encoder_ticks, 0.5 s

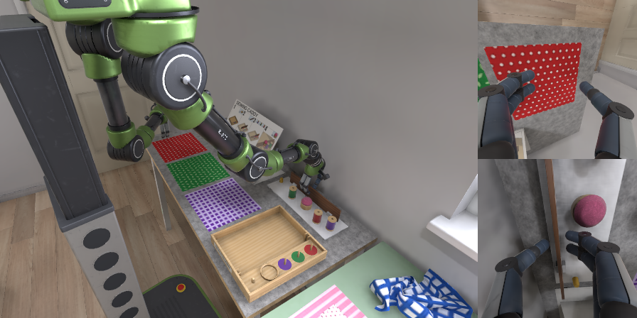R joints -6 31 49 -14 -41 -159, 701 -169 61, 0 0 -100, -99 14 1, 25, tips 0 -21 145, 12 21 147, -12 21 147. L joints 42 -5 103 -43 -49 -130, 375 597 137, 8 37 -93, 21 90 38, 69, tips 0 44 146, 12 -43 146, -12 -43 146. Torso joints 747. Base. Camera -125 -706 837, 52 65 -56, 79 -62 0
1977,2396,2605,1894,1578,244,25,0,-21,145,12,21,147,-12,21,147,2520,1986,3217,1560,1490,565,69,0,44,146,12,-43,146,-12,-43,146,747,0,0,2048

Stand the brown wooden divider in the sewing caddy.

1977,2395,2604,1893,1579,244,11,0,-15,145,12,12,147,-12,12,147,2520,1986,3217,1560,1490,565,70,0,44,145,12,-43,146,-12,-43,146,747,0,0,2048
